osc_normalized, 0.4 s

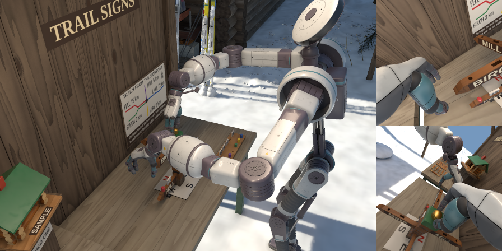R 603 304 363, 0 2 -100, 0 100 2, 13, tips 20 34 154, 24 80 155, 9 55 87. L 629 563 284, 0 1 -100, -100 -1 0, 74, tips 21 -11 153, 30 -105 154, 6 -105 155. Base. Camera -112 1559 1347, 38 -74 -56, -90 -43 -3

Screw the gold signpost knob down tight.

[0.000, 0.000, 0.000, 0.000, 0.000, 0.000, 0.74, -0.092, 0.005, 0.002, 0.081, -0.004, 0.001, 0.000, 0.000, 0.000, 0.000, 0.000, 0.000, 0.000, 0.000, 0.000, -0.24, 0.000, 0.000, 0.000, 0.000, 0.000, 0.000, 0.000, 0.000, 0.000, 0.000, 0.000, 0.000]
